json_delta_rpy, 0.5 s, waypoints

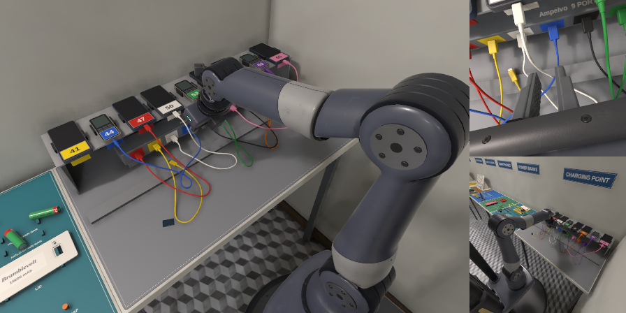R 550 19 120, 53 2 -85, 4 -100 0, 20. Base. Camera 59 309 597, 52 -44 -73, -66 -75 -2

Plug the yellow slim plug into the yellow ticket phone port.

{"arm": {"position": {"x": -22.8, "y": 65.1, "z": -8.1}, "rotation": {"roll": 0.0, "pitch": 0.0, "yaw": 5.4}}}
